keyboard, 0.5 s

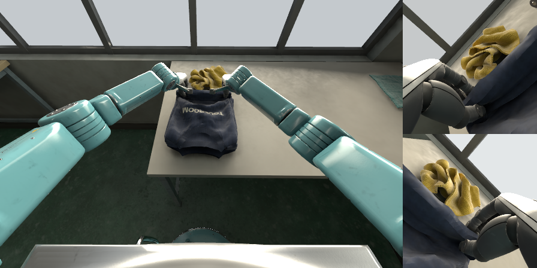R 109 482 562, 1 98 17, 0 -17 99, 4, tips 13 40 123, 20 58 125, 5 61 125. L -83 481 572, 4 98 17, -18 17 -97, 5, tips 21 -37 124, 24 -57 126, 4 -57 125. Base. Head 0 55. Camera 1305, 0 82 57, 100 0 0

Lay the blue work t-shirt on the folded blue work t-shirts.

R> d1 f7 w5 j1 x4 L> a1 f6 w4 x5
